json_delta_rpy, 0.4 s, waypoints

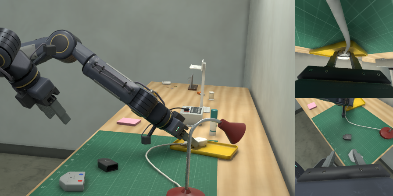R 417 -156 168, 45 45 -77, 70 -71 -1, 56. L 798 129 22, 73 31 -62, -39 92 0, 41. Camera 605 -1149 422, 3 98 -20, 100 -3 4

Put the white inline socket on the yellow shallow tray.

{"right": {"position": {"x": 0.1, "y": 0.1, "z": 0.0}, "rotation": {"roll": -0.1, "pitch": -0.1, "yaw": 0.0}}, "left": {"position": {"x": -0.5, "y": -0.5, "z": 3.9}, "rotation": {"roll": 0.2, "pitch": 0.0, "yaw": 0.1}, "grip": 0.48}}
